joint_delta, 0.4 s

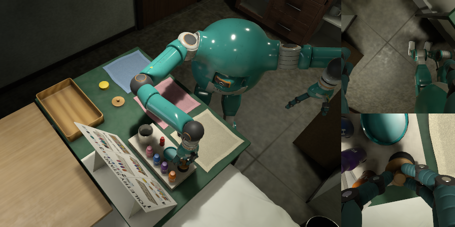R joints 109 58 -65 87 -92 98 109, 585 -182 84, 3 -5 -100, -56 83 -6, 12, tips 0 -15 145, 12 12 146, -12 15 146. L joints 142 108 -80 133 -57 102 -32, 331 301 223, 0 0 -100, 0 -100 0, 126, tips 0 75 145, 12 -74 147, -12 -74 147. Torso joints 355. Base. Camera 1049 -225 1057, -58 -3 -81, -13 99 5

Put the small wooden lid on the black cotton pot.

R500500500500500500500521t500491500i500512500m500511500 B500500500
